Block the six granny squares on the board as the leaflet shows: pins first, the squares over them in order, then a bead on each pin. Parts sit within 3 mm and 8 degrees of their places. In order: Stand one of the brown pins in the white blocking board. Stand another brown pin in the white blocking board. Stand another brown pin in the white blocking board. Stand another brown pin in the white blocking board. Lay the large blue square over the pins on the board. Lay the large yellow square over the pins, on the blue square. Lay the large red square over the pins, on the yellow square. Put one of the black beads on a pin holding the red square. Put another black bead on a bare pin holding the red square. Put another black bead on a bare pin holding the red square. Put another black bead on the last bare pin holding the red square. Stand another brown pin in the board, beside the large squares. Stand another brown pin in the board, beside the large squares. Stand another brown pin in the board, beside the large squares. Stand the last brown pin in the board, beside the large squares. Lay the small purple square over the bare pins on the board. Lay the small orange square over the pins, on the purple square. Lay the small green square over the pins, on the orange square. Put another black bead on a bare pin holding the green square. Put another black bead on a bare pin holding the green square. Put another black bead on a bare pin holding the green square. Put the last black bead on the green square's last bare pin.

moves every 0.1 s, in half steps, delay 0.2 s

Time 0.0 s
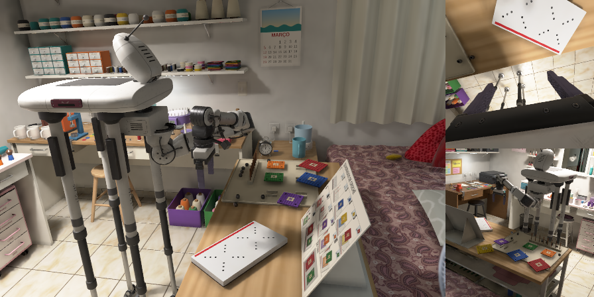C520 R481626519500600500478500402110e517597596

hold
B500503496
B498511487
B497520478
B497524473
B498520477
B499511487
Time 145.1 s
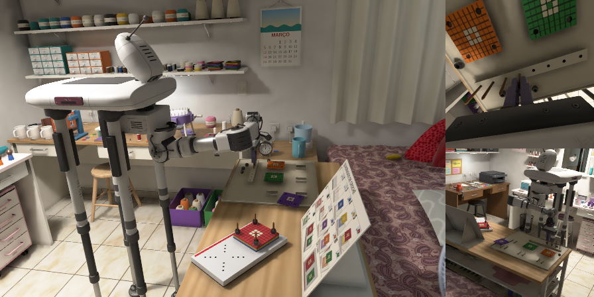C520 R533665653500600500471500404005e513603565

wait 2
R500478500
R499456497
R492442477500504500500
R484444452500508500500e471464457
R472458423500512500500
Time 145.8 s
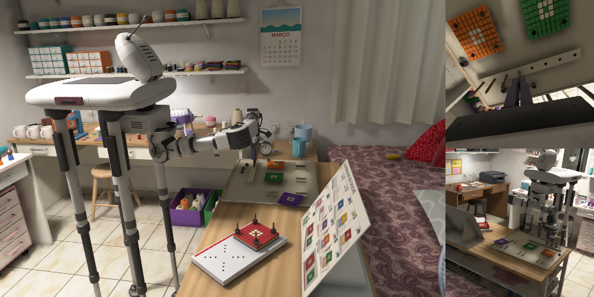C520 R533659653500600500470500404005e512602564

R465474403500516500500
R461486392499518502500
R459492391499518502500e426496408
R461496392497518501500e418496411
R461500392497518501500e411504412
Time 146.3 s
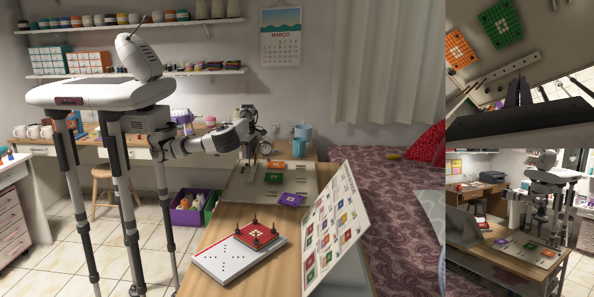C520 R525651630500600501458501409005e500597545

R459502391499518502500e405512418
R460502389499516502500e396514423
R462500390500516500500e390518431
R466500392500516500500e385520438
R466502390499516502500
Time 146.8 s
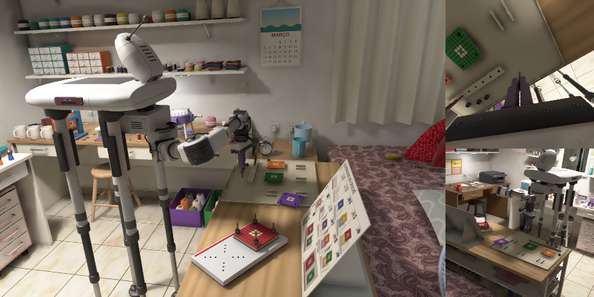C520 R515651601500600500445500417005e476598523

R467502388497514501500
R471502390497512501500
R472502388497512501500e390526477
R474502387500510500500e394524488
R476502388500508500500e397502497
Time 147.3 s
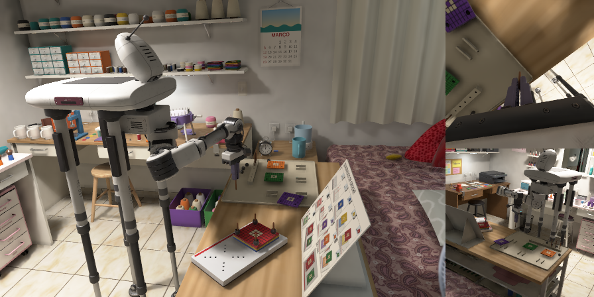C520 R507651572500600500434500425005e445605510

R479502387497508501500e404484505
R479500387497508501500e420488509
R481500387500506500500e433506508
R483502386500506500500e445514507
R486502385e458514506
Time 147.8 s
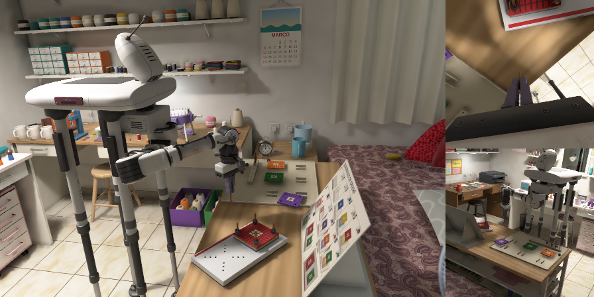C520 R501651542500600500429500430005e419606509

R488502386e472510505
R488502386497502501500e476502505
R488502386e483476508
R490502385498502499500e493476506
R490502385498502499500e499490502
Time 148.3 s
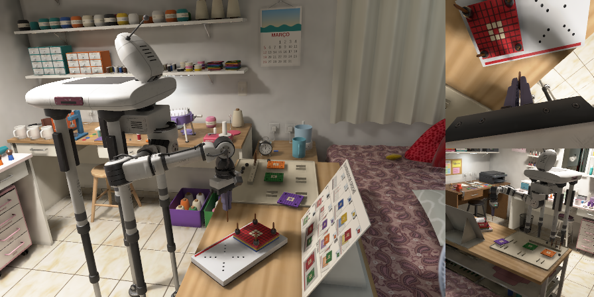C520 R497652512500600500427500432005e408609511

R490504385e508506497
R492504386e518506494
R491506388498502499500e525504493
R492510392e532504492
R495514411
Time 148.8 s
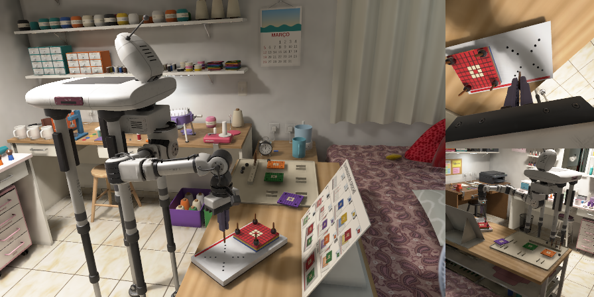C520 R495653481500600501426501433005e409607511

R498516438497500501500
R501512468
hold
hold
hold
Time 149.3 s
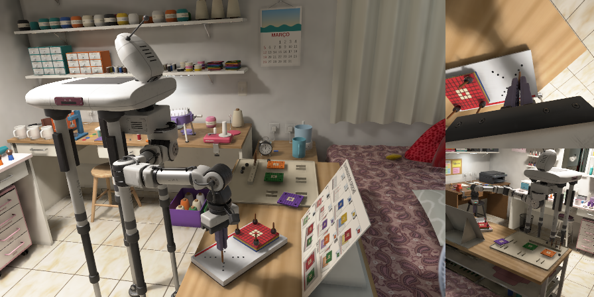C520 R493656464500600500425500433005e415609509

R500500500
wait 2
R501510503503500499500
R500520504
R500522504
R501518503502500501500
R501518503
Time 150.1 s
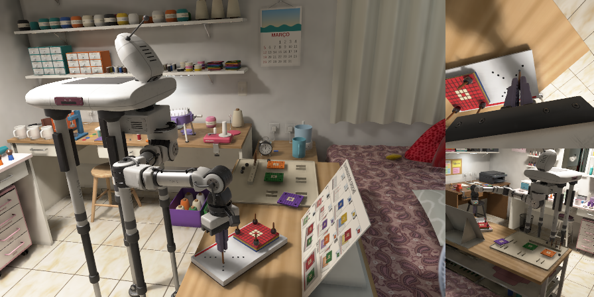C520 R494658465500600501425501433005e415611509

R500520500
R498522499
R500520500
R500512500
hold
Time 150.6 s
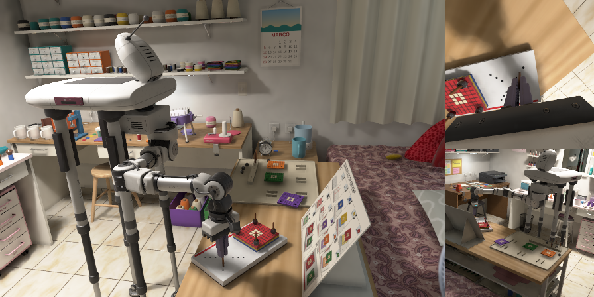C520 R494663465500600501425501433005e415614509

hold
R500500500500500500515
hold
hold
hold
hold
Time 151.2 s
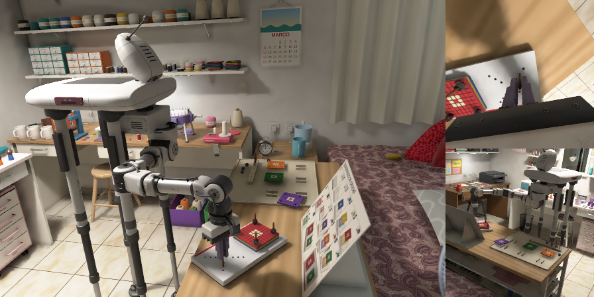C520 R494665465500600501425501433017e415615509

hold
R500476500e502480501
R501452507e501468503
R508442536498498499500e491470505
R516454570500496500500e484478506
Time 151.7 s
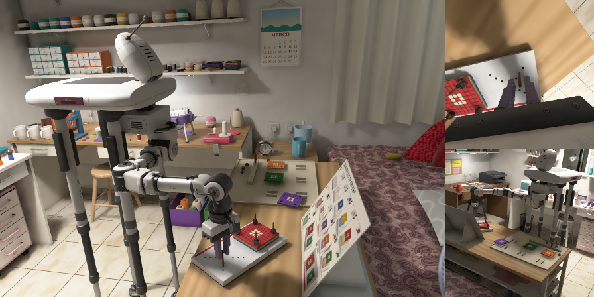C520 R494662465500600501425501433020e415613509

R522466596500492500500e484478506
R525478609500490500504e487484505
R525486615501490498500e492492503
R525490615503492499500e497496501
R525492615502492501500e507496499
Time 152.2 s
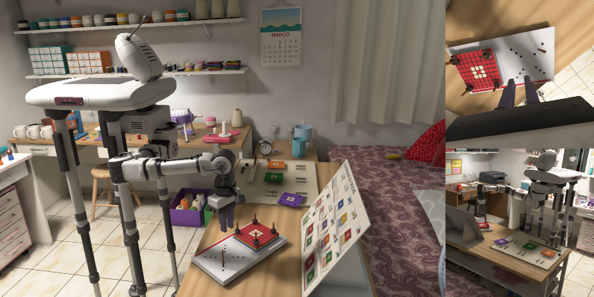C520 R498652487500600500429500429020e412607510

R527494616502490501500e516490498
R528496618502490501500e523488497
R527496616501492498500e529488497
R527496616501492498500e536490496
R525498615502490501500e545490495
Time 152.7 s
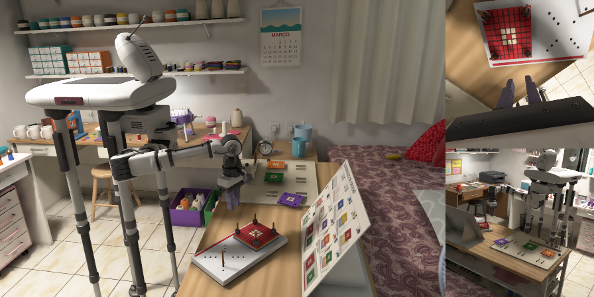C520 R505650517500600500435500424024e414605510

R527500616502490501500e554484497
R527500616501490498500
R525500615501490498500
R525500615502490501500e578482505
R527500616502492501500e587478511
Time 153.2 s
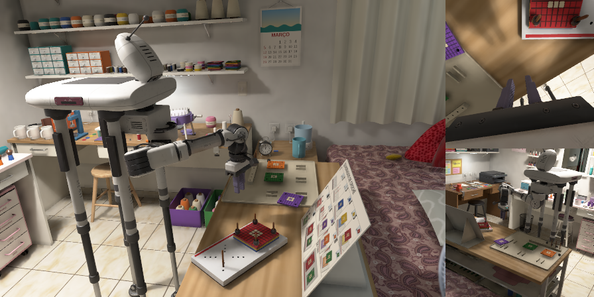C520 R511650548501600500442501418024e427601509

R525500615502492501500e591476517
R526500613501490498500
R525500615501490498500
R525500615500490500500
R525500615502490501500e603478548
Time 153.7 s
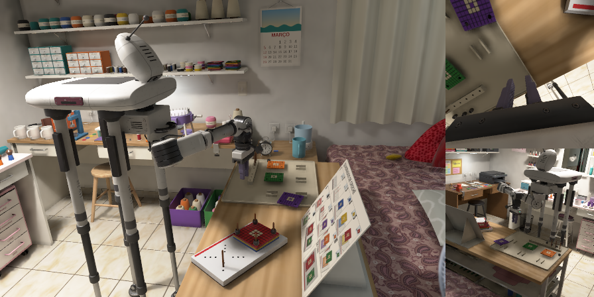C520 R517650578501600500449500414024e450595513

R527500614503492499500e599476558
R526500613501492498500e600486562
R525500615501490498500e607518565
R525500615500490500500e604524573
R527502614502492501500e593510583
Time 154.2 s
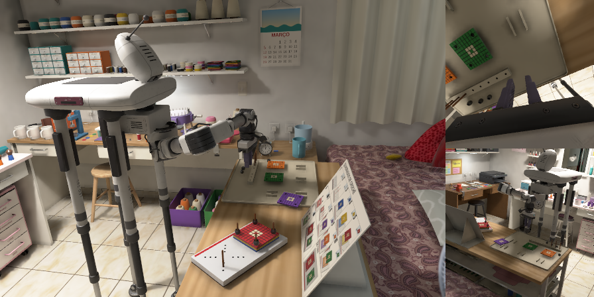C520 R524650608500600500456500410024e477590527

R526502613501492498500e580496588
R525502615501490498500e573496594
R525504615501490498500e565498597
R525506615501490498500e557502601
R525508611501492498500e549506599
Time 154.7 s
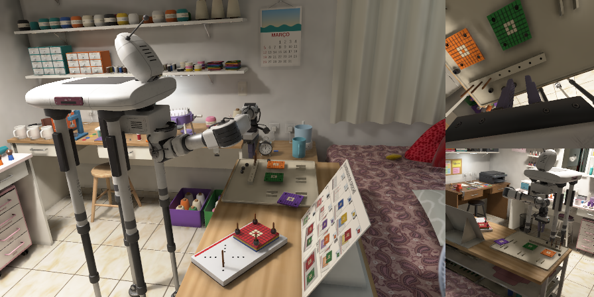C520 R530650639500600500464500407024e501592549

R520512591502492501500e536508583
R516514565
R510510533
R504504510501498498500
hold
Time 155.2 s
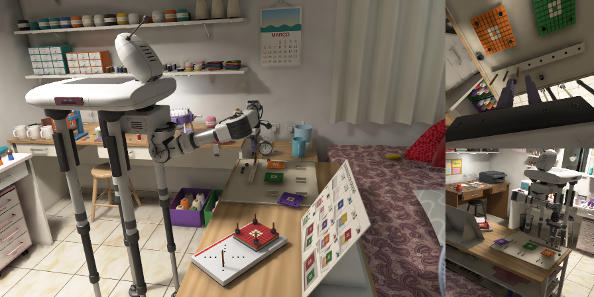C520 R535653662500600500470500405024e513594573

hold
hold
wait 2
R499516497500502500490
R499534497
R501542498
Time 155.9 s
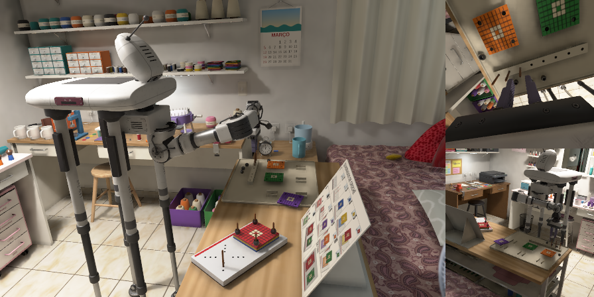C520 R535653663500600501471501404024e513594574

R500540500
R500536500
R500530500
R500518500
hold
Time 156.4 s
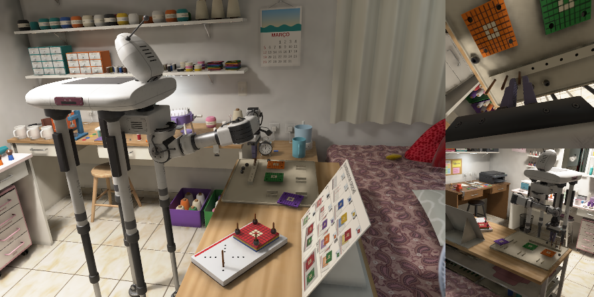C520 R535663662500600500470501405014e515599573

hold
R500500500500500500486
hold
hold
hold
hold
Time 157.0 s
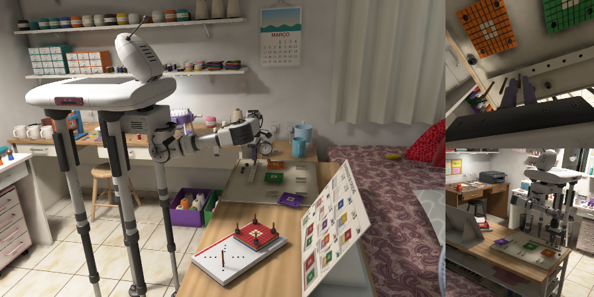C520 R535665662500600500470501405014e515600573

hold
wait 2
R500478500e497482503
R500458496e492472499
R492450477500506500500
R486460451499512502500
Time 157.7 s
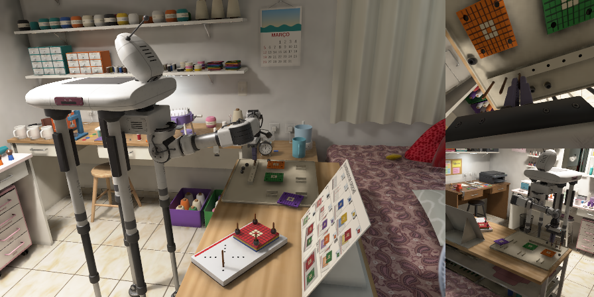C520 R535664662500600500470501405005e515599573

R477474421499518502500
R471488401499524502500e454482409
R468494391500526500500e442482401
R468498391500526500500e435488403
R466500390499524502500e429494407
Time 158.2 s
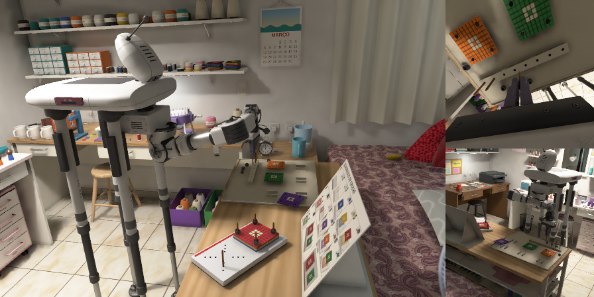C520 R531655647500600500458500409005e507593559

R467500388499522502500
R467498388499518502500
R469498389497516501500
R468498391497514501500e405504427
R468498391499514502500e396506432
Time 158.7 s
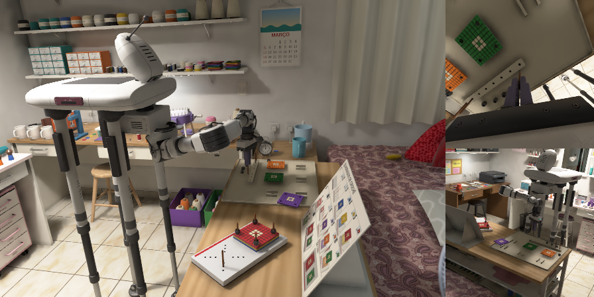C520 R522654618500600501440501420005e487592533

R468498391499512502500e393512439
R469500389499510502500e390518447
R468500391500508500500e388518457
R468498391498508499500
R468498391497506501500
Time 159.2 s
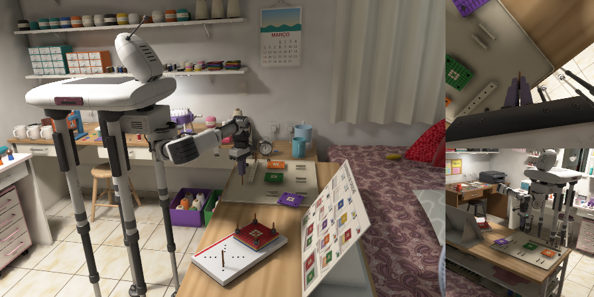C520 R514654589500600500431500427005e460596516

R469498389499506502500
R469498389499506502500e398520489
R466498390e406518497
R466498390497502501500e412516502
R468500391498502499500e421520506
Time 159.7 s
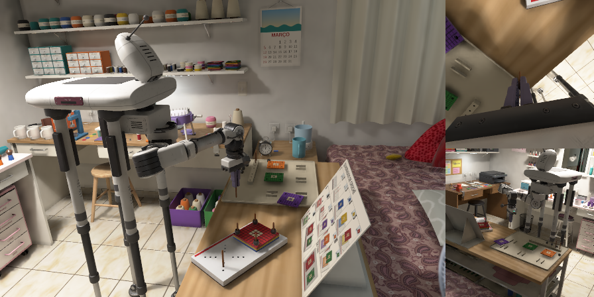C520 R506653559500600500427500432005e431602509

R468500391e429516509
R469498389500502500500
R469498389499502502500
R468498391
R468498391e466508509
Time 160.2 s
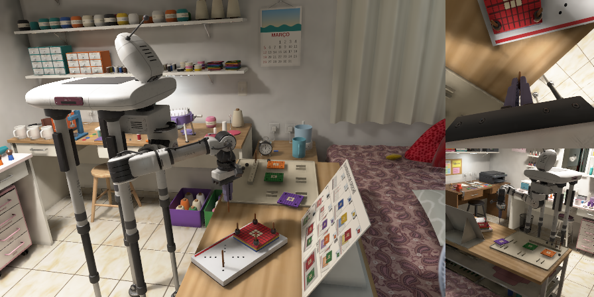C520 R498653530500600500426500433005e410607510

R468498391e470504509
R468500391e480502507
R470502392e488504503
R469504389e493508501
R470508396e500504500
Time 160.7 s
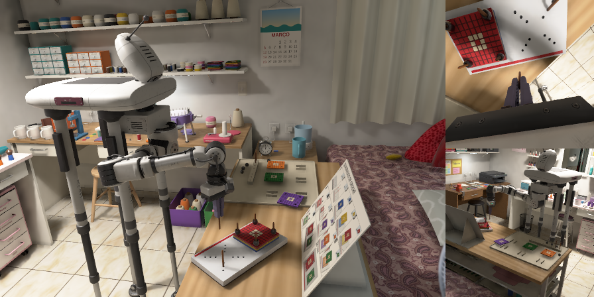C520 R490652501500600500426500433005e401610513

R477514416
R486516442
R494512469
hold
R500500500500502500500
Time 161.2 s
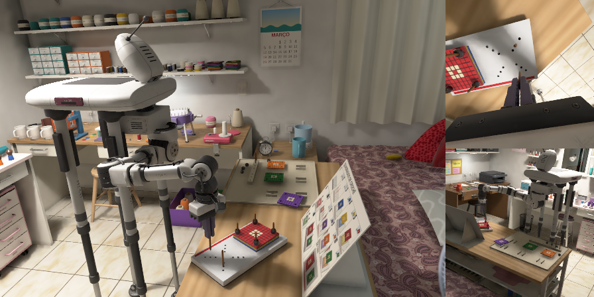C520 R483655477500600500426500433005e401612513

hold
hold
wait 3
R501510503
R500520504501500498500
R500524504
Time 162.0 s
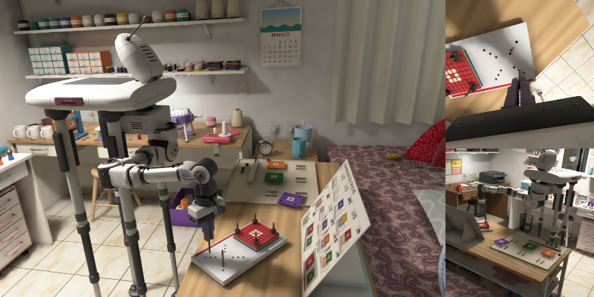C520 R483656476500600500425500434005e401612512

R499520502
R499520502
R500520500
R500520500
R500520500
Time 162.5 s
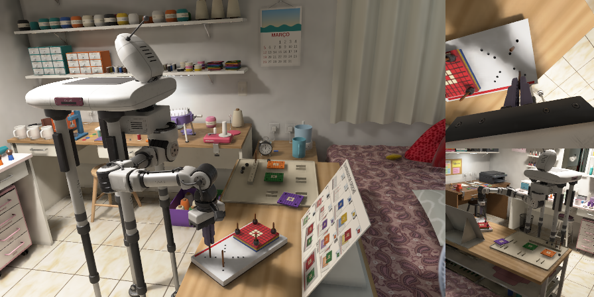C520 R483661477501600500425501434005e400616512

R500514500
hold
hold
R500500500500500500515
hold
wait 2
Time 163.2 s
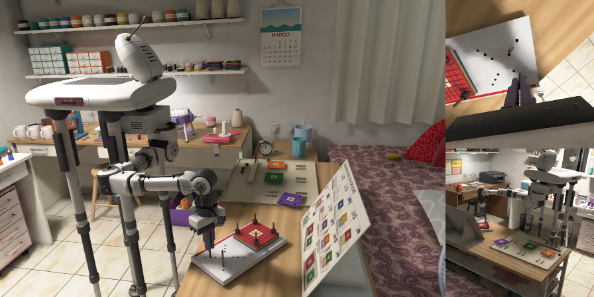C520 R483665477500600500425501434005e400618512

hold
hold
hold
hold
R500474500e502478501
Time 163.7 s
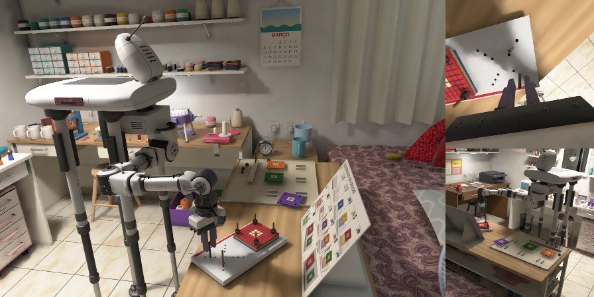C520 R483665477500600501425501434020e400618512

R502450505
R511444535500496500500
R520454570500494500500
R529466595500492500500e499480502
R531478607500492500504e504482500
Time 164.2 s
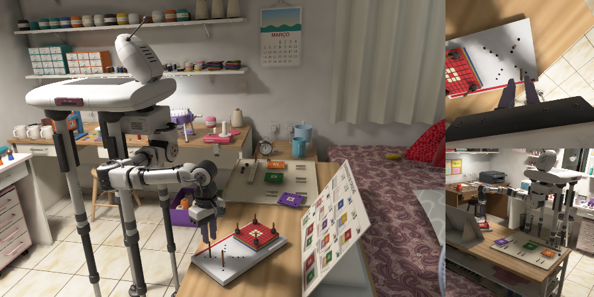C520 R484657480501600501426501433020e400613513

R533486612500492500500e510486498
R532492614502490501500e518492494
R534494614503490499500e525492493
R532494614503490499500e532490492
R532496614502492501500e541488489
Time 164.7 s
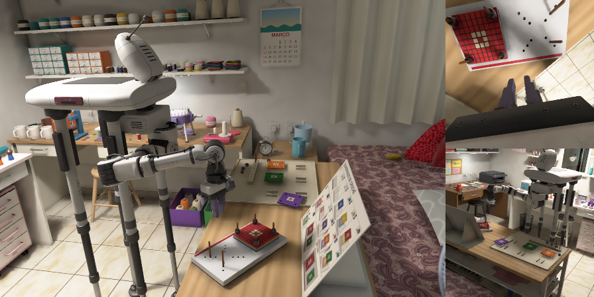C520 R491651507500600500431500427020e402609512

R534496614502492501500e555486489
R535498613501490498500e559484490
R535498613501490498500e567482492
R534500614502490501500e579480493
R532500614502490501500e586476498
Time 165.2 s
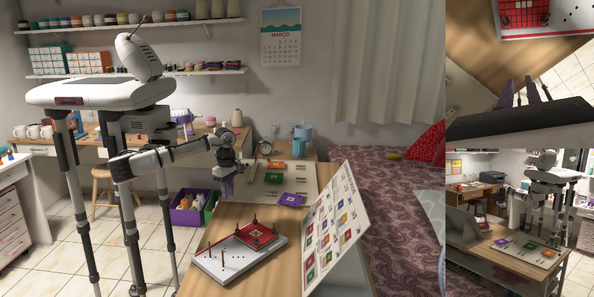C520 R500650537500600500437500422024e414605510

R532500614503492499500
R532500614503492499500
R535500613500490500500
R535500613500490500500e611468526
R532500614503490499500e608472533
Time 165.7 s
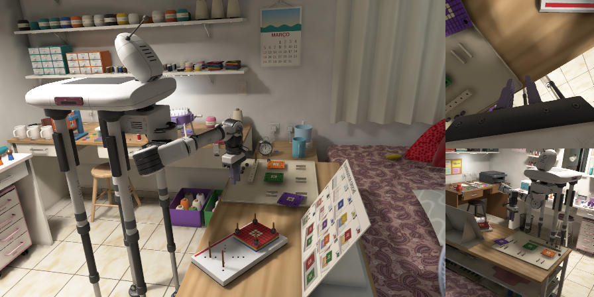C520 R508650567500600501444501417024e437599510

R532500614503490499500e610476543
R535500613501490498500e612478552
R535500613500492500500e610478562
R533500612502492501500e606490567
R532500614503490499500e609518570
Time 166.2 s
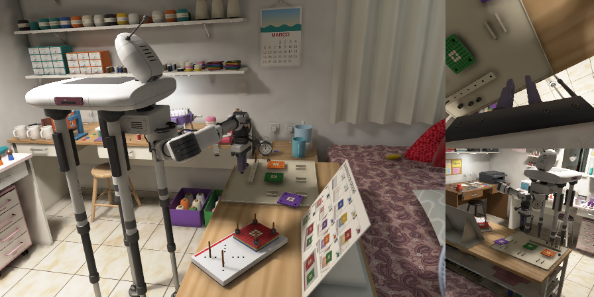C520 R516650597500600500452500412024e467592520

R533500612501490498500e604524577
R532502614501490498500e591508587
R532502614501490498500e579496595
R533502612501492498500e571498598
R533502612500492500500e563500601
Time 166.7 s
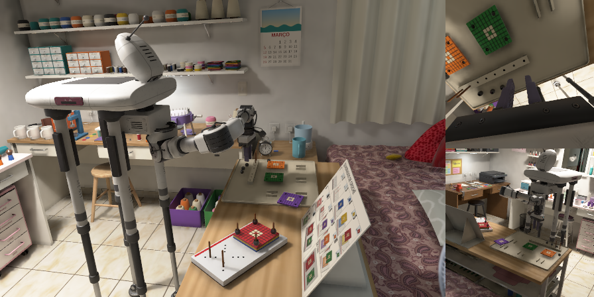C520 R525650627500600500459500409024e495593541

R533504612502490501500e554502602
R533506612503490499500e547506603
R532508607501492498500e539510602
R528512588501492498500e528512586
R521514563e518512560
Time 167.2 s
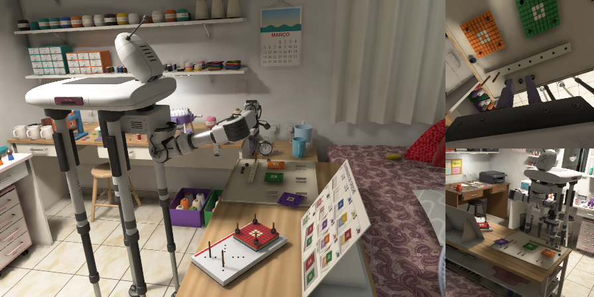C520 R533651657500600501467500406024e511593568

R513508531
R504502510
hold
hold
hold
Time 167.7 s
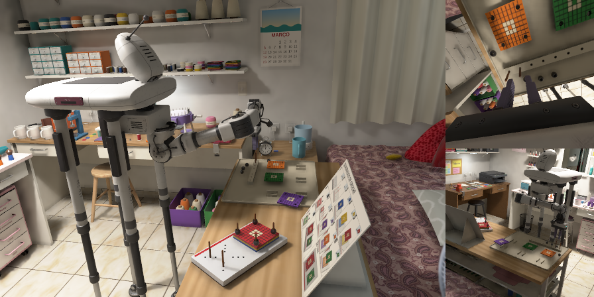C520 R537653671500600501470501405024e516595582

R500500500500498500500
hold
hold
R501518498500502500490
R499536497
R501544498
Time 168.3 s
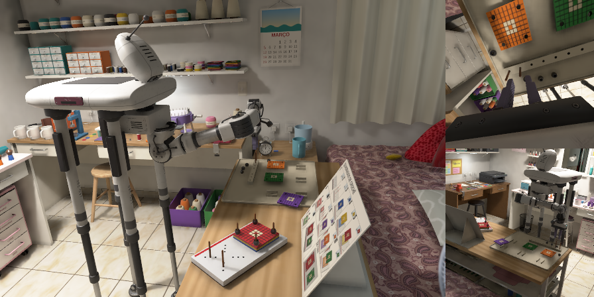C520 R537653671500600501471501404024e516595582

R500540500
R500536500
R500530500e503508503
R500518500
R498506499498500499500
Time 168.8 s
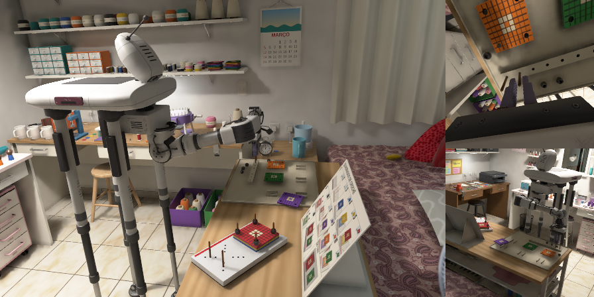C520 R537664671500600501470501405014e517601582

hold
R500498500500500500486
hold
hold
hold
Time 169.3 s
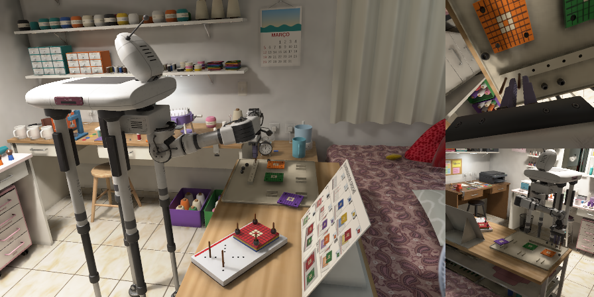C520 R537665671500600500470500405014e517601582

hold
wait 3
R500480500
R500458496
R498452473500504500500
R495458446499508502500e482474451
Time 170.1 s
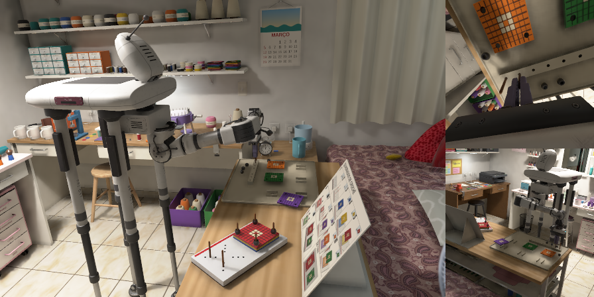C520 R537664671500600500470501404005e517600582

R493470414499512502500e472476423
R490478396500512500500e462480406
R490484387500514500500e454488398
R490484385499516502500e448488402
R491486383499516502500
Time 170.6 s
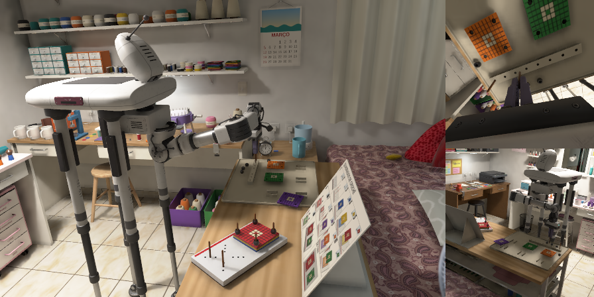C520 R536654655501600501463501407005e511594567

R489486384497514501500
R489488384497514501500
R490488385499516502500e426498418
R490488385499516502500e422498423
R489486384499514502500e419500431
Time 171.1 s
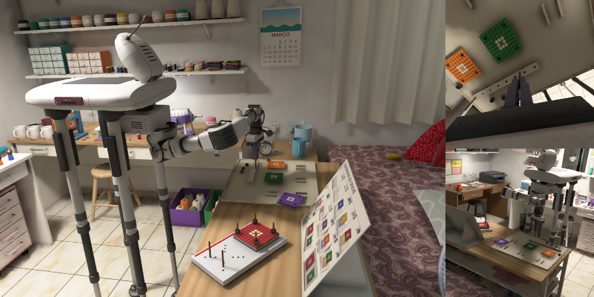C520 R533650624500600500451500413005e495593541

R489486384500514500500e416504436
R489488384498514499500e416508442
R486488385497514501500e417510449
R486490385499512502500e416506458
R486488385499510502500
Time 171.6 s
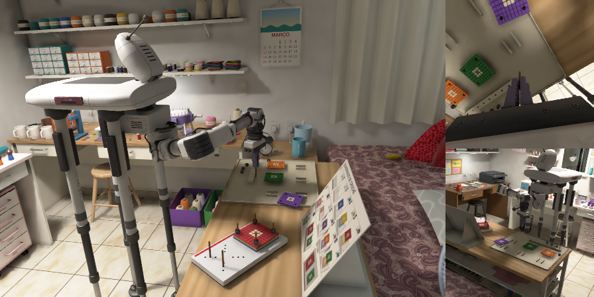C520 R531646593500600500440501420005e473594523

R483488386500510500500
R481488386498510499500
R480488385497510501500e426508479
R479486387499508502500e430504485
R478488388500508500500e437508489
